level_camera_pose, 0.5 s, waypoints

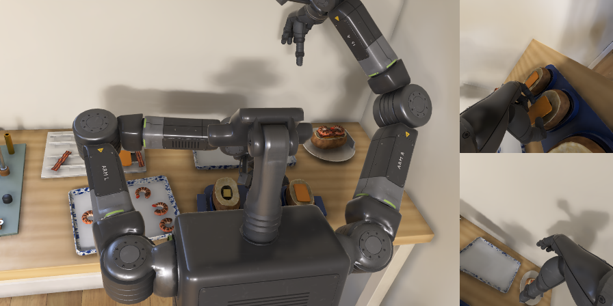R 218 506 1051, 0 100 0, -19 0 98, 96, tips 15 -12 123, 21 106 124, 4 106 125, -13 107 122, -28 104 102. L 180 807 848, -2 97 23, -100 0 -9, 19, tips 17 -23 107, 17 -69 108, 6 -45 65, -10 -42 58, -22 -41 52. Base. Camera 1732, 7 63 77, 99 -11 0
R555626513500600500481500598096t500500500i500500500m500500500r500500500l500500500 L545702462498597523400500491019t500500500i500500500m500500500r500500500l500500500 B500500500

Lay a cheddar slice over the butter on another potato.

R554626513500600500481500598096 L546704461498597523400500492004t500498498i500504498r500500501l501500500
